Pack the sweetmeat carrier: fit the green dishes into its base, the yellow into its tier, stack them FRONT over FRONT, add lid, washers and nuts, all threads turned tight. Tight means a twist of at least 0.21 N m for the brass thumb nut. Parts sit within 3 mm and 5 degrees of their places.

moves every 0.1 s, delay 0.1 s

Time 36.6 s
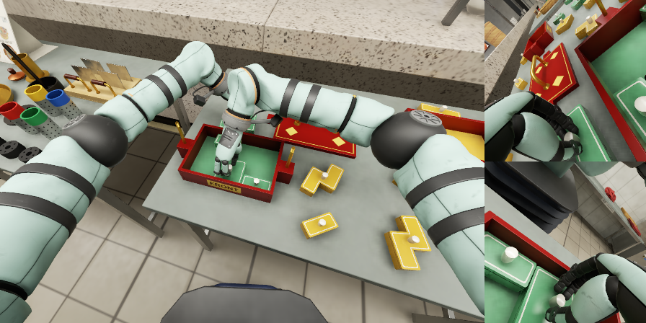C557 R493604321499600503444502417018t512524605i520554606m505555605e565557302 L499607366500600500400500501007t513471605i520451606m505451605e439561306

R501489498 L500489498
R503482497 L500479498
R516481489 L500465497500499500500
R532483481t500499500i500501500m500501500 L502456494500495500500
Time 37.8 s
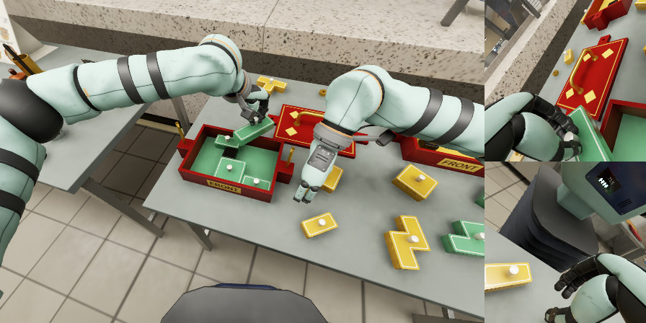C557 R538592298499600503441502419022t512522605i520556606m506557605e610553285 L510587344500600500435500424007t512471605i520452606m505451605e422544306

R557498478499501499500 L515506471500467499500
R557498480 L513507475500471499500
R557498481499501499500 L509506481500478500500
R556499481 L505505487500486500500
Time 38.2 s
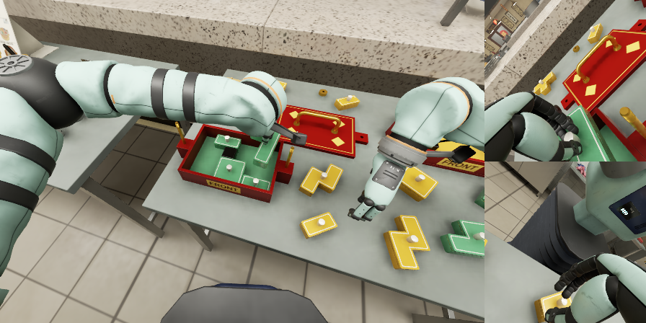C557 R566592288499600502440501420022t512522605i520556606m506557605e629541258 L516591332500600501479501402007t512471605i520452606m505451605e436538308

R557500482499501499500 L501502493499493500500
R558501484499501499500
R558504487499501499500
R558507490499501499500
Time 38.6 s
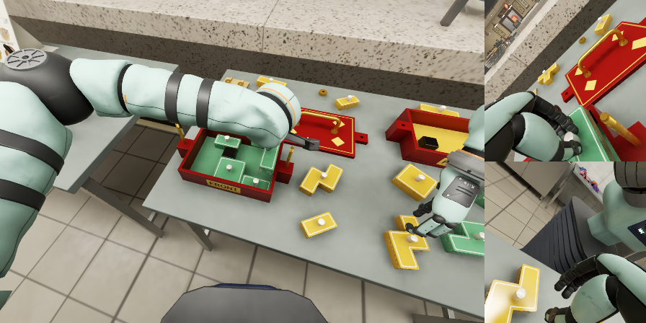C557 R588593283499600502438501421022t512522605i520556606m506557605e633531243 L517592331500600500485500401007t512471605i520452606m505451605e439537308

R559509493499501499500
R558511495
R554512496500501499500
R548511497
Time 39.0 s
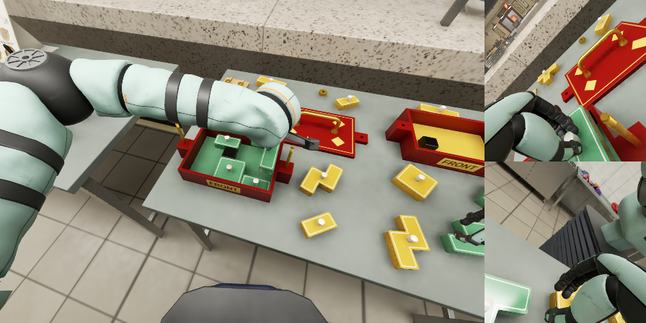C557 R616599280499600501437500423022t512522605i520556606m506557605e633525234 L517592331500600500485500401007t512471605i520452606m505451605e439537308

R536508498 L499498499
R524505498499500498500
R512501498
hold
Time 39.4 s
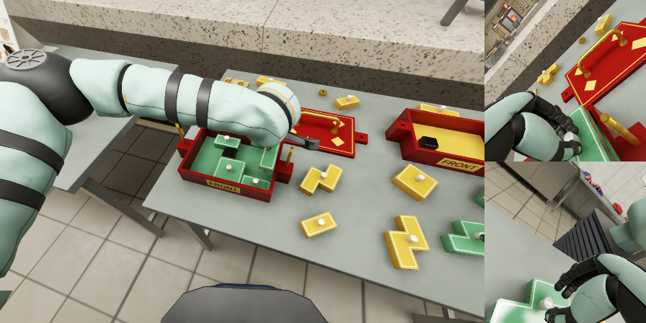C557 R628601280500600500436500423022t512522605i520556606m506557605e633527235 L517592331500600500485500401007t512471605i520452606m505451605e438537308

hold
hold
R499499499 Lt499493498i499505499
hold
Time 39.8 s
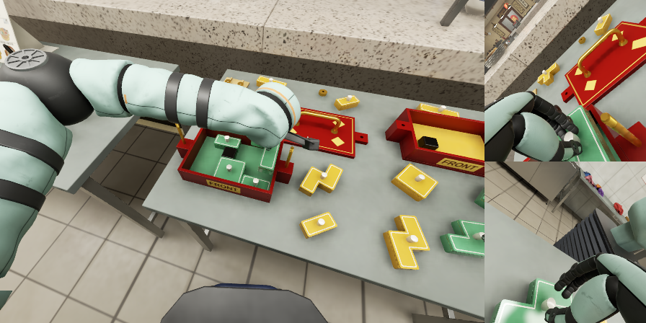C557 R628601280500600500437500423022t512522605i520556606m506557605e633526235 L517592331500600500485500401007t512471605i520452606m505451605e439537308

R498499500 L499499500
hold
R498498499
hold
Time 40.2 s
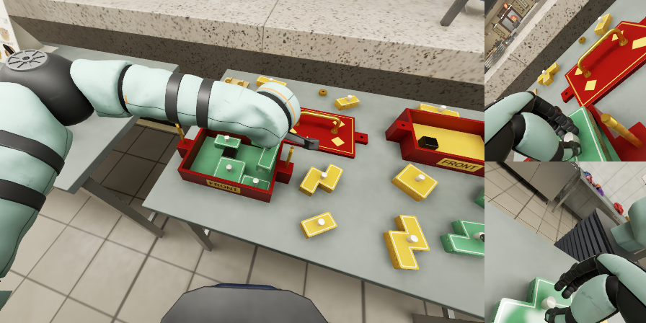C557 R628602280500600500437500423022t512522605i520556606m506557605e633527235 L517592331500600500485500401007t511471605i520452606m505451605e439537308

hold
R499504498501501500500 L498498498502497497500
R499509497 L497498498503495495500
R498510497 L496498498502494496500
R498509498t500505500i500496500m500497500 L497498498502494496500t502492498i499504498
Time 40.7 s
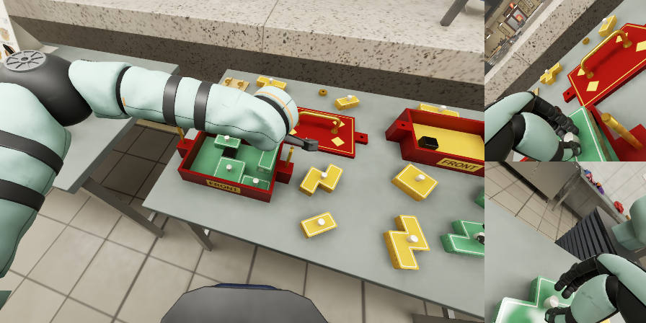C557 R628604280500600501436500423022t512522605i520556606m506557605e633527235 L517592331504600502489502401007t511471605i520452606m505451605e438538308

R499504498t500508500i500494500m500495500 L498499499
Ri499494500m500495500 L498500499
R499498499t500507500i499494500m500495500 L499502499
Rt500501499i500494500m500495500 L500505499
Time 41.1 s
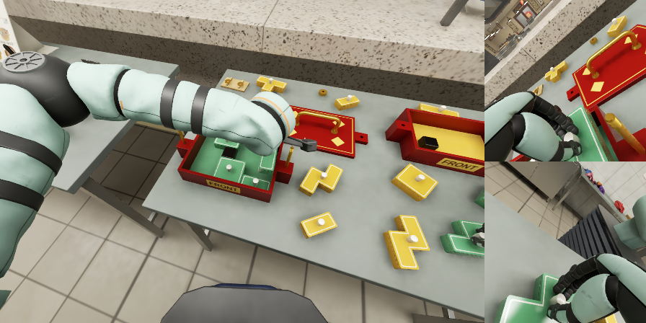C557 R628607279500600501436500423011t512528605i520551606m506552605e633528236 L516593331507600504495504400007t512471605i520452606m505451605e437538308

Rt500502499i500498500m500499500 L500507500
Rt501508498i499497499m499498499 L500509500500499500500
Rt501512497i499497498m499498498 L500511500
L500512499
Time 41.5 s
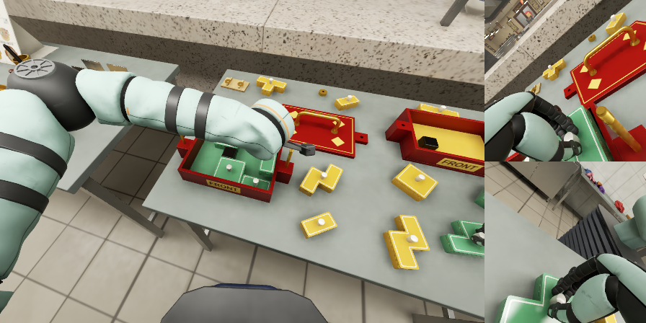C557 R628607279500600501436500423009t512529605i520549606m506550606e633528236 L517596331507600504495504400007t512471605i520452606m505451605e438540309

Ri499495498m500496498 L500512499
L500511499
L499509499
L499507499501501499500
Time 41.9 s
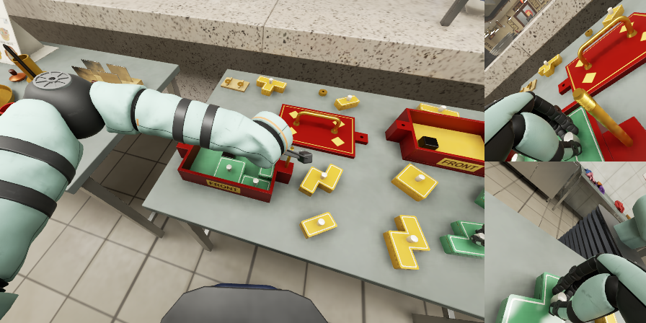C557 R628607279500600501436500423007t512531605i520550606m505551605e633528236 L517602331507600504495504400007t512471605i520452606m505451605e439545309

hold
hold
L499498499
hold
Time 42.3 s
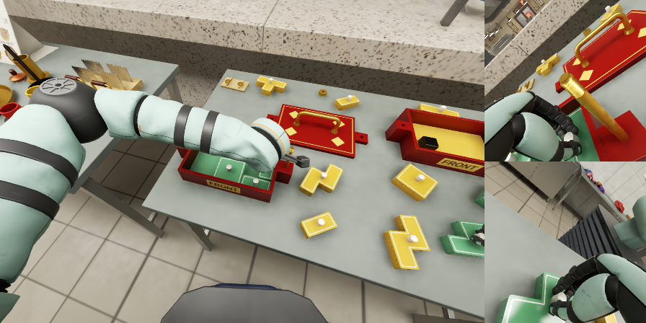C557 R628607279500600501436500423007t512531605i520549606m505551605e633528236 L517605331508600504494505400007t512471605i520452606m505451605e438547308

hold
hold
hold
R499497498
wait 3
R498489502500499500500 Lt501496499i500502499m500502499
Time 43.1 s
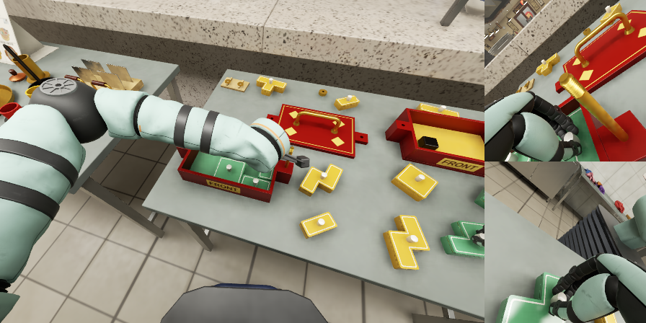C557 R628607279500600501436500423007t512531605i520549606m505551605e633528235 L517605331508600504494505400007t512471605i520452606m505451605e438547309

R497481506500495500500 Lt500499500i500500501m500501500
R493478517500487500500 Lt500501500i500499500m500499500
R488476529500479500500 L499497499t500502500i500499500m500498500
R485474539500472500500 L499490499t500502499i500498499m500498499
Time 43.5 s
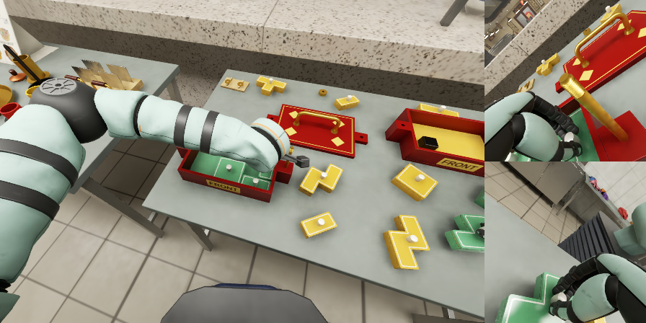C557 R626599285500600500448500415007t512531605i520549606m505551605e633531241 L517605331508600504494505400009t511472605i520451606m505449606e438547309

R482472545500467500500 L498483501500501500500t500503500i500497500m500497500
R477474543500465499500e485499550 L490481510500506501500t501504500i500495500m500496500
R472479537500463499500e480484546 L481481520500513502500t501502500i500497500m500498500
R469484529501462499500e479479539 L473484530500520502500t501503500i500495500m500497500
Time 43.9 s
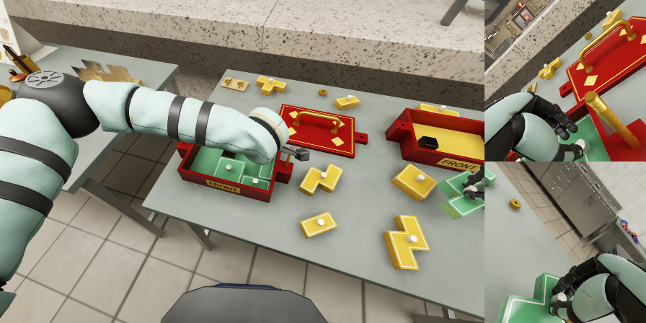C557 R619590302499600500489500401007t512531605i520549606m505551605e629534255 L515599333507600504490505401015t512475605i520448606m505446606e435543308

R467488523501462500500e478478532 L467486538500525502500e478502496
R466493518500462500500e479482527 L465488541501527503500i500498500e463504491
R466496515500462500500 L464488542501528502500
R465497515501462500500 L464487542500528502500
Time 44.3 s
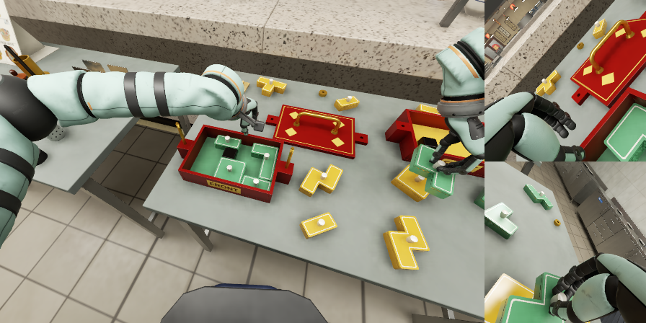C557 R605586313500600500546500411007t512531605i520549606m505551605e621524269 L503594349504600502457503410021t512477605i520443606m505444606e419543305

R464498514501463500500 L465487541500527503500
R464498513500463500500 L470489535501523502500
R464498514500462500500 L476491528501519501500
R464498514500462500500 L482493520500515501500
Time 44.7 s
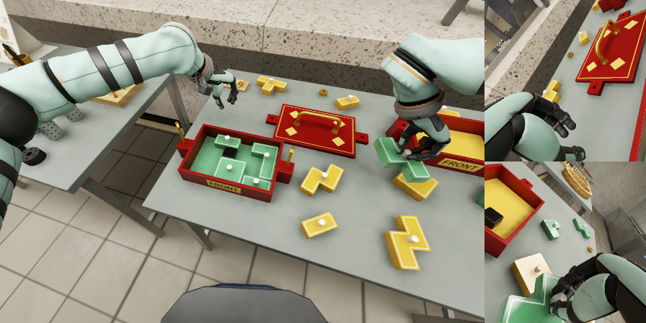C557 R590585320501600500587499452007t512531605i520549606m505551605e613521277 L488589367501600500426501433021t512478605i520443606m505443606e415544303

R465498514500463501500 L489496512500510501500
R465498513500463501500 L495497505501505501500
R465497513501462501500 L498498500
R465497514501462501500
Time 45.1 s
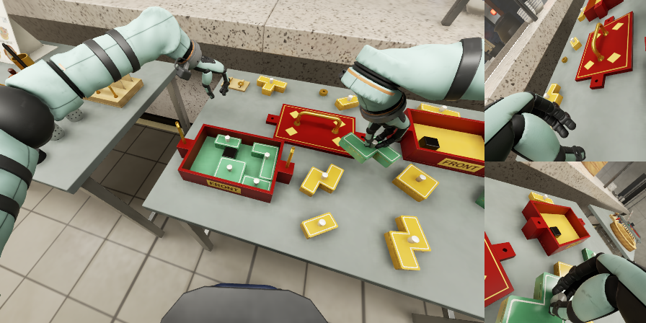C557 R574586326501600500600499508007t512531605i520549606m505551605e607518283 L482587374500600500416500446021t512478605i520443606m505443606e418546304

R465498514500463500500
R465498514500463500500e494508507
R465498515500462501500e497510506
R465498515500462501500
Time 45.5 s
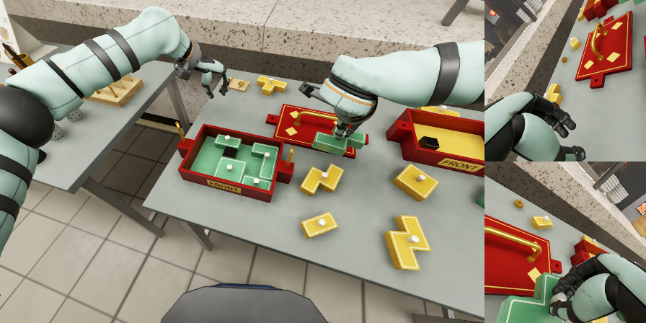C557 R558585333501600500578499562007t512531605i520549606m505551605e603519286 L482587374500600500416500446021t512478605i520443606m505443606e418546304

R465498514500462501500
R465499512500462501500
R464499509501463502500
R461501504500463502500
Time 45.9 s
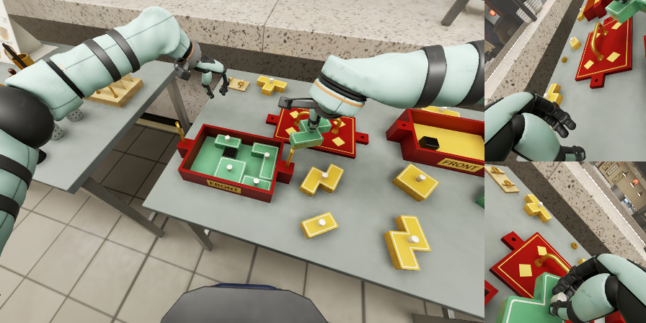C557 R540586340502600500523500597007t512531605i520549606m505551605e601523289 L482587374500600500416500446021t512478605i520443606m505443606e418546304

R459503499500462501500
R456505491500463501500
R454506485500464501500
R458506483500468502500
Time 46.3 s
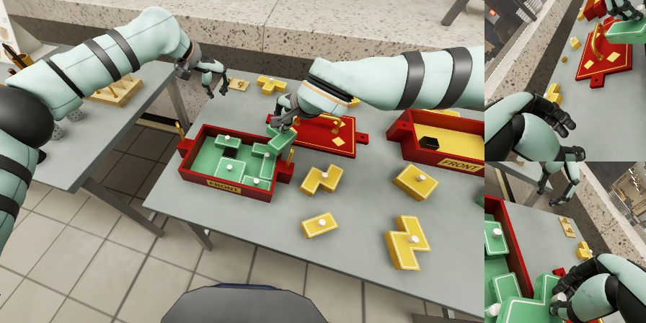C557 R523588339502600500473501596007t512531605i520549606m505551605e598526292 L482587374500600500416500446021t512478605i520443606m505443606e418546304

R465506483500474502500
R475504487499481501500
R483502491499488501500
R492500495500494501500
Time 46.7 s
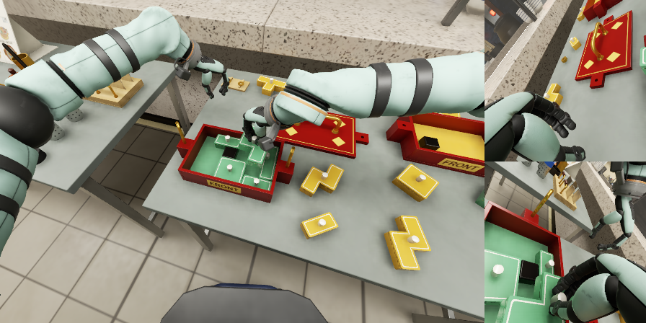C557 R507591332501600500435501576007t512531605i520549606m505551605e591530296 L482587374500600500416500446021t512478605i520443606m505443606e418546304

hold
hold
hold
R500499499
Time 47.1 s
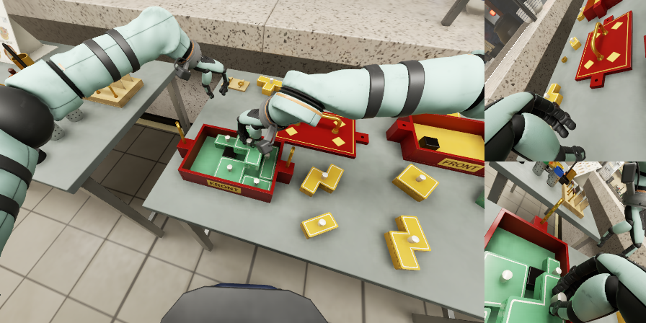C557 R505591331500600500432500574007t512531605i520549606m505551605e591530296 L482587374500600500416500446021t512478605i520443606m505443606e418546304

hold
R500500498499499500500
R500501498
R500501499
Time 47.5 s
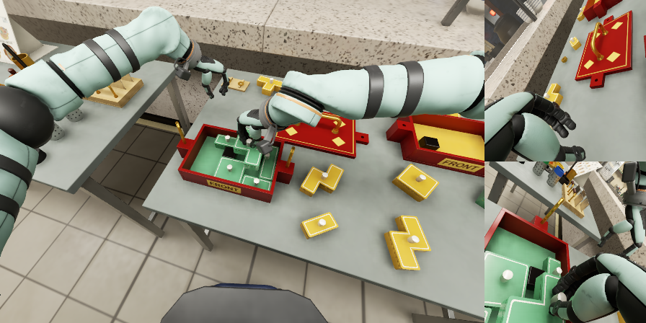C557 R505592331500600499432501573007t512531605i520549606m505551605e591531296 L482587374500600500416500446021t512478605i520443606m505443606e418546304

R500502499
R500503499
R501506499500501500500
R501508500500502500500
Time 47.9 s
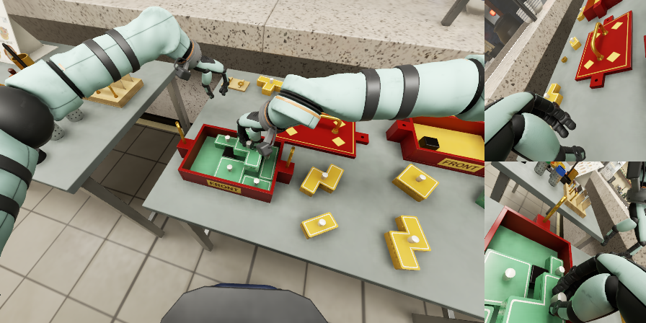C557 R505593331500600499432501573007t512531605i520549606m505551605e591532296 L482587374500600500416500446021t512478605i520443606m505443606e418546304

R501510500500502500500
R501511499
R501512499
R500513499
